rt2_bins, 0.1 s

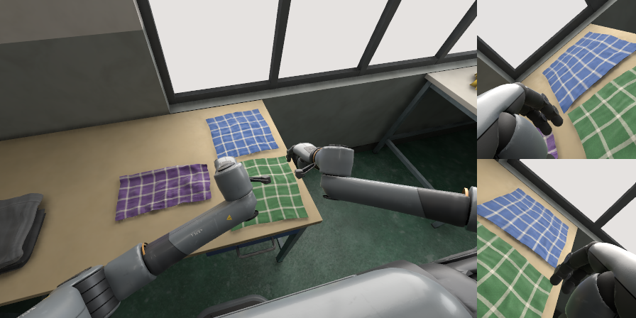R 514 -319 881, 7 0 -100, 100 -1 7, 54, tips 17 11 123, 27 82 125, 6 82 124, -16 82 121. L 518 -87 884, 7 1 -100, -100 1 -7, 55, tips 17 -11 124, 27 -82 124, 6 -82 125, -16 -83 121. Base. Head -14 52. Camera 144 -18 1493, 59 -15 -80, -24 -97 0

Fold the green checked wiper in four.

0 128 128 120 128 130 127 111 128 128 128 128 128 128 128 128 128 128 128 128 129 127 120 128 130 127 111 128 128 128 128 128 128 128 128 128 128 128 128 128 128 128 128 128
